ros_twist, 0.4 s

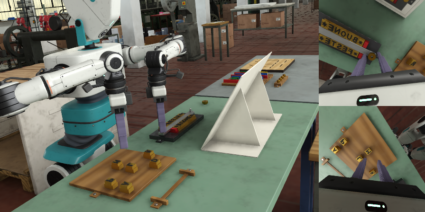R 360 -307 80, 0 0 -100, -57 83 0, 42. L 392 -72 40, 0 0 -100, 47 -88 0, 42. Camera 908 -1158 496, -41 86 -30, 91 40 -10

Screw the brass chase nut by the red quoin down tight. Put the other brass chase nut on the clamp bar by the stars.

right_twist: {linear: {x: 0.003, y: 0.030, z: 0.000}, angular: {x: 0.00, y: 0.00, z: 0.02}}
right_gripper: {position: 0.042}
left_twist: {linear: {x: 0.006, y: 0.061, z: 0.058}, angular: {x: 0.00, y: 0.00, z: 0.54}}
left_gripper: {position: 0.042}
